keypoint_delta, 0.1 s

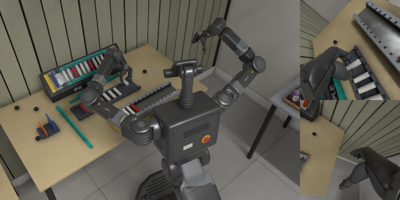R 330 993 1441, 0 100 0, -46 0 89, 96, tips 15 -12 123, 21 106 124, 4 106 125, -13 107 122, -28 104 102. L -120 1165 1309, -18 97 -15, -75 -23 -62, 15, tips 15 -33 124, 23 -63 124, 7 -63 125, -10 -40 58, -21 -40 52. Base. Camera 1260, 2 71 70, 100 -3 0

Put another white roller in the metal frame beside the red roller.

R500500500t500500500 L536505469491494493468491474t502486495i499506498m500507497r500499500l500500499 B500500500
